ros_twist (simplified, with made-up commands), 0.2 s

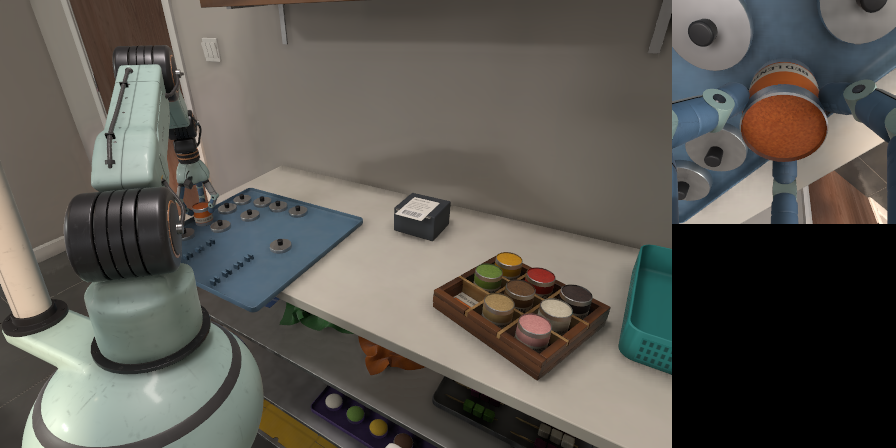R 491 405 57, 1 0 -100, -11 99 0, 51, tips 0 -33 147, 28 17 147, -29 18 147. Base. Camera -316 -475 605, 77 41 -49, 44 -90 -6

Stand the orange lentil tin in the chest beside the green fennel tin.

twist: {linear: {x: -0.002, y: -0.016, z: 0.080}, angular: {x: 0.00, y: 0.00, z: 0.00}}
gripper: {position: 0.033}
thumb: {thumb_x: 0.000, thumb_y: 0.081, thumb_z: -0.039}
index: {index_x: -0.105, index_y: -0.059, index_z: -0.061}
middle: {middle_x: 0.120, middle_y: -0.071, middle_z: -0.064}
cmd_vel: {linear: {x: 0.000, y: 0.000}, angular: {z: 0.00}}
